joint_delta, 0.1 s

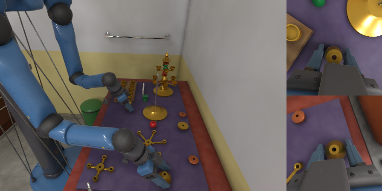R joints 16 11 92 8 -62 -12, 636 -345 33, 67 -6 -74, -9 -100 0, 56. L joints -34 -2 114 -24 -96 53, 449 74 34, 42 19 -88, 41 -91 0, 51. Torso joints 645. Base. Camera 562 -681 596, -4 84 -54, 100 6 2

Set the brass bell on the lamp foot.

R499500520498481504490 L492499522496478499505 B500500500
